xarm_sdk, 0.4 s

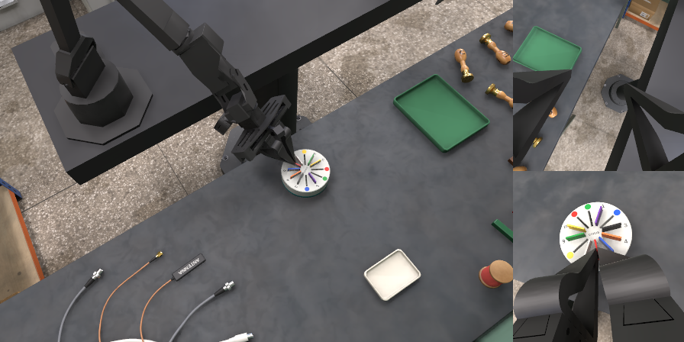R 411 -210 840, 60 26 -76, 46 -89 6, 1. L 308 181 974, 19 -58 -79, -97 -22 -7, 66. Camera 729 -428 1538, -42 19 -89, 53 85 -7
right.set_servo_cartesian([411.1, -209.9, 840.1, 175.7, -40.7, 30.1])
right.set_gripper_position(14)
left.set_servo_cartesian([308.3, 181.0, 973.9, -175.0, -37.4, -80.2])
left.set_gripper_position(850)

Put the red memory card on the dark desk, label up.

right.set_servo_cartesian([411.1, -208.6, 851.6, 175.6, -40.7, 30.7])
right.set_gripper_position(0)
left.set_servo_cartesian([308.6, 181.0, 974.0, -175.0, -37.3, -80.2])
